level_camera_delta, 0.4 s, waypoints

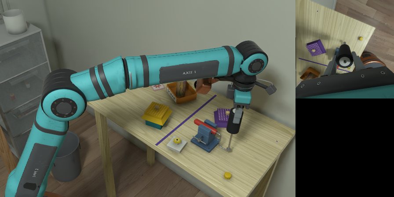R 297 698 786, -1 100 0, -18 0 -98, 43. Camera 902, 0 62 78, 100 1 0

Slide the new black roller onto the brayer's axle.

R500542500500500500492
